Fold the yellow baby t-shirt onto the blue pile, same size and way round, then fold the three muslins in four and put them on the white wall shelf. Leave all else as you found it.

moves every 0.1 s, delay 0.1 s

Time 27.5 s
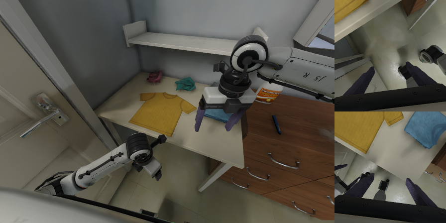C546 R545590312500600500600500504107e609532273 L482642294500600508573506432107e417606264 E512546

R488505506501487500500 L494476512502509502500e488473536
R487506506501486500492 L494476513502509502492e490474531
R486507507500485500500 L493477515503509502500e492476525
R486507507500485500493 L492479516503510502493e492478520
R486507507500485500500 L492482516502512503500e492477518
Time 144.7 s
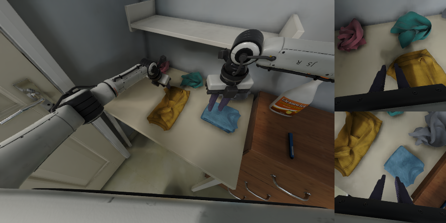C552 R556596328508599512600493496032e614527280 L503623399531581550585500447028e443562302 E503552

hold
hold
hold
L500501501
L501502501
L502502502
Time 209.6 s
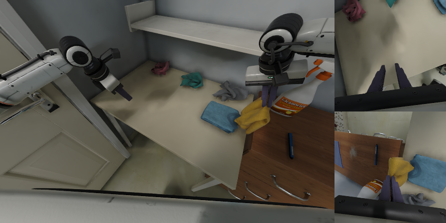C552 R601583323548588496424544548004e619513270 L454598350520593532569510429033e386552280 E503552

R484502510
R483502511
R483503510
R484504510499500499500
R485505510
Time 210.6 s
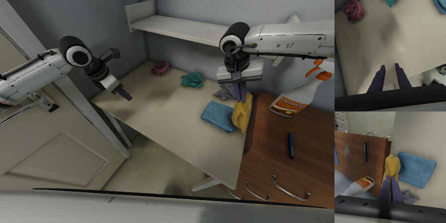C552 R583589333551586494425547547004e603515285 L454598350519593532569510429033e386552280 E503552

R486510508500500499500
R486511508499500499500
R487511509
R487511508500499499500
R488510508500499498500
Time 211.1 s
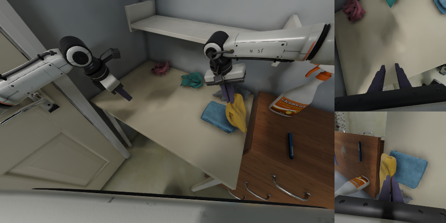C552 R576595338553585493426550546004e593518291 L454598350519593532569510429033e386552280 E503552

R489511507
R489511507499500499500
R490511507499500499500
R490510506500500499500
R491510506500500498500
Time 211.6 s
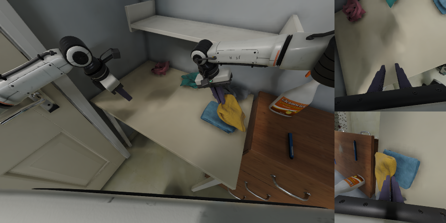C552 R569601342555583492428552545004e584523296 L454598350519593532569510429033e386552280 E503552

R492510506
R491510505499500499500
R492509505499500499500
R492508505499499498500
R493508504
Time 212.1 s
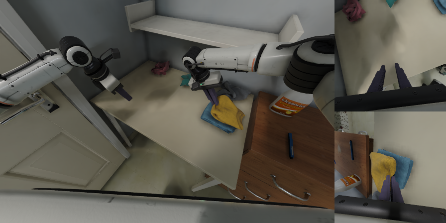C552 R565606345557582490429555545004e575528298 L454598350519593532569510429033e386552280 E503552

R493508504500500499500
R493508504500500499500
R493508504499500499500
R494507504499500498500
R494507504
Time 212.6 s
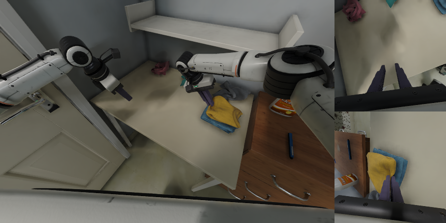C552 R561611347560580489431558543004e567533299 L454598350519593532569510429033e386552280 E503552

hold
hold
R500500500
hold
hold
R498501501499500499500
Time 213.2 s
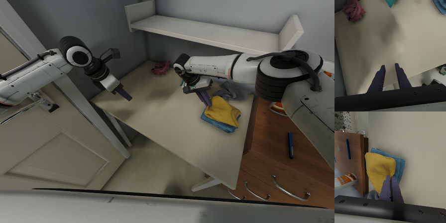C552 R560612348560579489431558543004e563535299 L454598350520593532569510429033e386552280 E503552

R496502502
R495502503499500499500
R495501503499500498500
R495502502499500498500
R495502502
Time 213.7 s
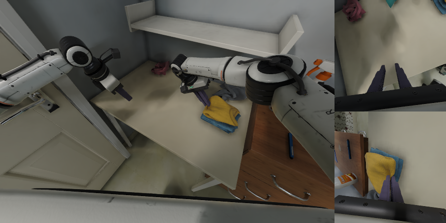C552 R558613349562577488433561542004e557538299 L454598350519593532569510429033e386552280 E503552

hold
hold
hold
hold
R500500500499500500508
R499500501499500500518
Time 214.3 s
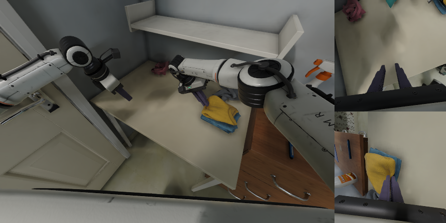C552 R556613350563577487433562542004e555540299 L454598350520593532569510429033e386552280 E503552

R498500501
R498499501501500500522
R495496503502500501500
R492492505502500503500
R490488506503500506500
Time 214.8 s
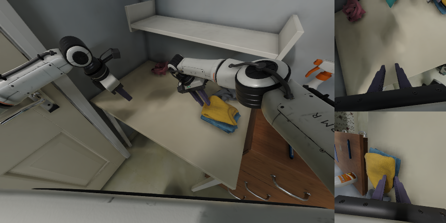C552 R555612351562577488433561542026e553540299 L454598350520593532569510429033e386552280 E503552

R490483507505500507504
R494480505506500509500
R497478502506500511504
R505477497506500512500
R511479493507500512506
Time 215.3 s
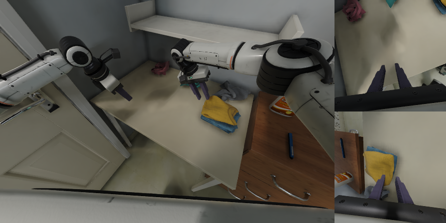C552 R551603353550586496425546547034e564529299 L454598350520593532569510429033e386552280 E503552

R515483490507501512500
R516487489506501511500
R511493493503500507500
hold
hold
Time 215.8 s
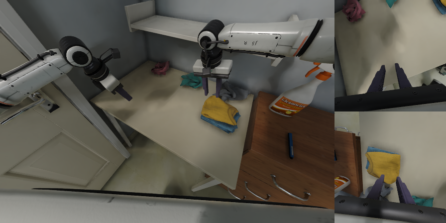C552 R558594349532595507418524551040e590520293 L454598350520593532569510428033e386552280 E503552

hold
R506502500502500500500
R510503501505500501503
R512504501506500502500
R513505501507500503506
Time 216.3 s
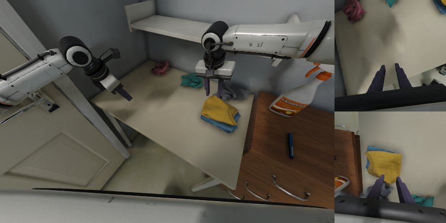C552 R560595349531595510417522552040e593520291 L454598350520593532569510429033e386552280 E503552

R514507502508499503500
R514508502509499503504
R512509502509499503500
R511510503509499503500e520503487
R509511503508500503500e516503489
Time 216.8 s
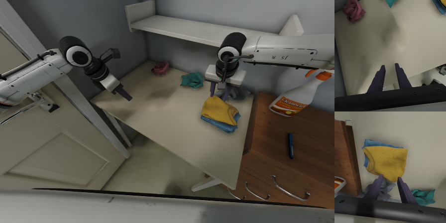C552 R567599350526593525416509553049e606521285 L454598350520593532569510428033e386552280 E503552

R507511502506500503500
R506512501
R505512501
R503512501
R502510501
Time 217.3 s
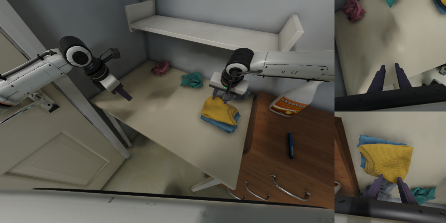C552 R571605351522592534415501553049e611524281 L454598350520593532569510429033e386552280 E503552

R502506501
R501502500
hold
hold
hold
R500502500
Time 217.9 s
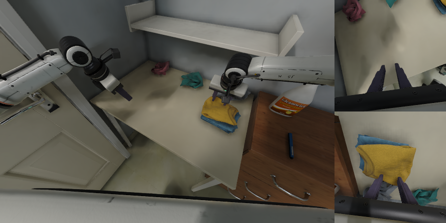C552 R572608351522592534415501553049e612525281 L454598350520593532569510429033e386552280 E503552

R501505500
R501506500
R501505500501500500500
R502505500
R502506500
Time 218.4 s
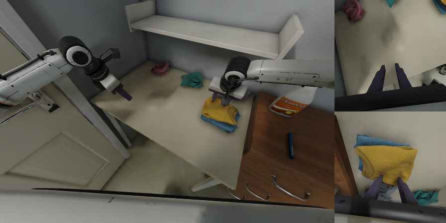C552 R572611351522591534415500553048e612526281 L454598350520593532569510429033e386552280 E503552

R501506500
R501506500
R502506500
R502506500
R502506500
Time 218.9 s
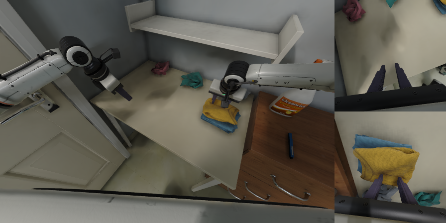C552 R573614351522591535415500553048e612528281 L454598350520593532569510429033e386552280 E503552

R502507500
R502508500
R500500500
hold
hold
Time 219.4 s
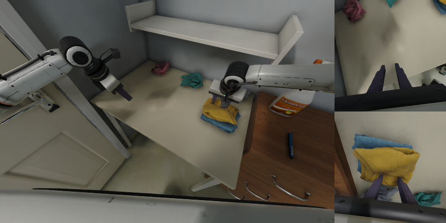C552 R573614352522591535415500553048e612529281 L454598350520593532569510429033e386552280 E503552

hold
hold
hold
R499497498
R498493497499499501500
R498490497
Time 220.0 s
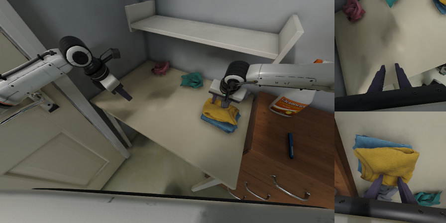C552 R573613351522591534415500553048e612528281 L454598350520593532569510429033e386552280 E503552

R498488497498500501504
R497486496498500502500
R497484496498500502509
R497484494497500502500
R496485493496500502505
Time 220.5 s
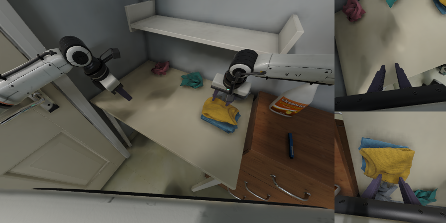C552 R572606349519593531415500553058e614525279 L454598350520593532569510429033e386552280 E503552

R496485493497500501500
R497486493497500501504
R497487493497500502500
R498488493497500502504
R498491494
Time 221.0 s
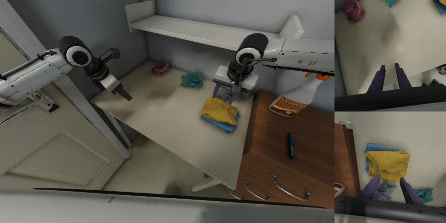C552 R570598345515595526415500553070e614522278 L454598350520593532569510429033e386552280 E503552

R498492495498500501500
R499495497
hold
hold
hold
R499500503501500499497 L512498499501499499500
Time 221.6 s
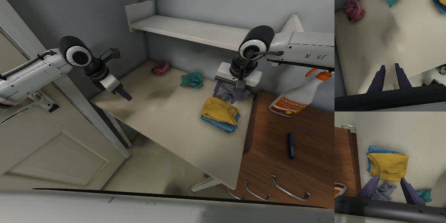C552 R569595343514596523415500552071e615521277 L454598350520593532569510429033e386552280 E503552

R499500507502500499494 L524497499502498497500
R499501508502501499500 L529497499502498497500
R499501508502501499491 L530497499502498497500
R499500509502500498500 L532496499503497497500
R499500509503500498496 L534496498503497496500
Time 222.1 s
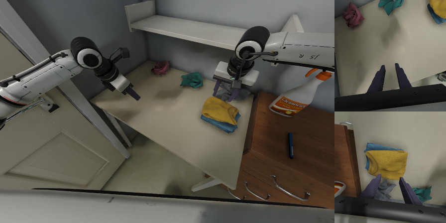C552 R569595346516595526415500553062e613521279 L464597350522591535572509431033e391554284 E503552

R499501509503500499500e496498503 L537497497503497496500
R498501509503500499496e494497504 L540498497504497496503
R498500510503500498500 L543498497504497495500
R498501510503500498496 L544497496504497495500
R498501510504500498500 L546498496504496495500
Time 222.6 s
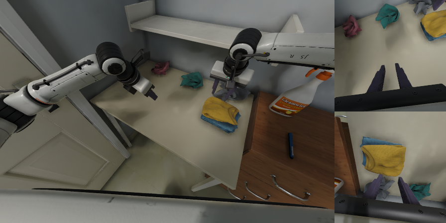C552 R568595351519593530415500553054e610520281 L485595348526587542576508436034e403557292 E503552

R498502509504500498497 L548499495504496495500e532505514
R498502508503500498500 L550499494504497495500
R498502507502500498500 L551499493504498495500
R498502506502500499500 L550501492504498495500
R498502506502500499495 L549502492504498495500
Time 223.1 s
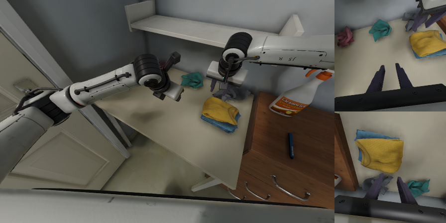C552 R567596356523590536415500553047e607520284 L515594345531580550581505442036e423561299 E503552

R498502506502500499500 L546502492504498495500
R498503505502500499500 L541502493504498495500
R498503504502500499500 L536503494503499496500e528503500
R498503504502500499497 L532503496503499496500e525501499
R499503505502500499500 L527504497503499497500
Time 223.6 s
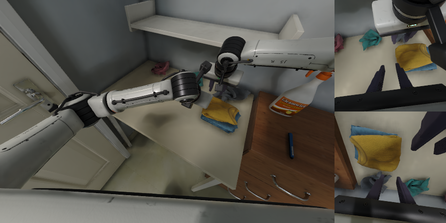C552 R566597359525589539416500554042e605521285 L539596341536574557584502445036e443565301 E503552

R500504504 L522506498502499497500
R500508504 L517513499
R500511503 L514519499
R499508502 L508514499
hold
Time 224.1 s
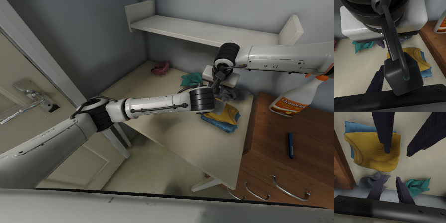C552 R566601361526588541416500554039e604524287 L550601340537571560585500447036e452568299 E503552

R500500500
hold
hold
hold
R500503499 L500503500
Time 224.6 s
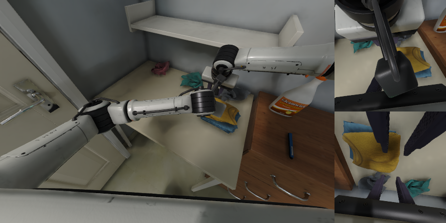C552 R566602362526588541416500554039e603524287 L552603340538571560585500447036e452569298 E503552

R501507499 L501506500
R501509499 L502509500
R501510499500499499500 L502510500
R501511499 L502510500
R501511499 L502509499
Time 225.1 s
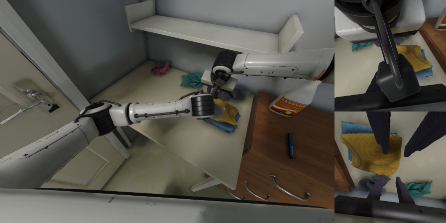C552 R566607361526587541415501553039e603526287 L552607340538571560585500447036e453570297 E503552

R501509499 L501508499
R501507499 L501507500
R501504500
hold
hold
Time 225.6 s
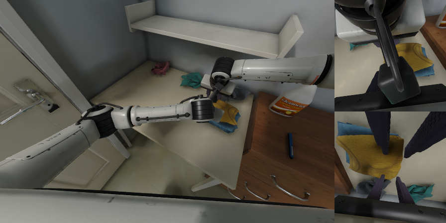C552 R567610361526587541415500553039e604528287 L553610340538571560585500447036e453572296 E503552

hold
R500501500 L500501500
R500504500 L500503500
R500506500 L500505500
R500506500 L501506501
R500505500 L501506501
R500505500 L500505500
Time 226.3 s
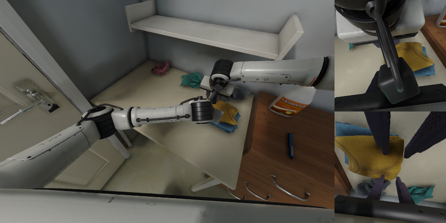C552 R567612361526587541415501553039e603529288 L553612340538571560585500447036e453573296 E503552

R500506500501500501500 L500505500
R500506500 L500505500
R500506500 L501505500e501499501
R500505500 L500505500
R500505500
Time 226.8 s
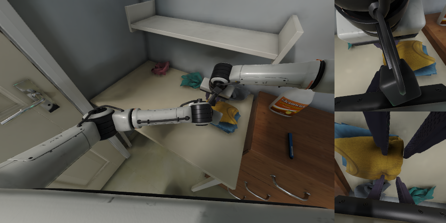C552 R567615361525587542415499553039e604530288 L553614340538571560585500447036e453574296 E503552

L500503500500500501500
R500504500499500500497
R500504500499500500509
R500504500500500501490
hold
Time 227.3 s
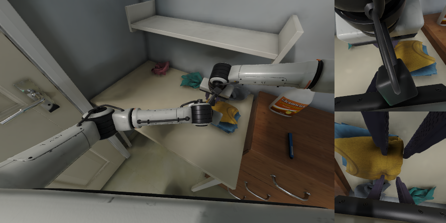C552 R567615361526587542415500553036e603530288 L554614340538570560585500447036e453573296 E503552

hold
hold
R499504500499500501497 L500503501499500501490
L500504501499500501490
L500503500500500500490
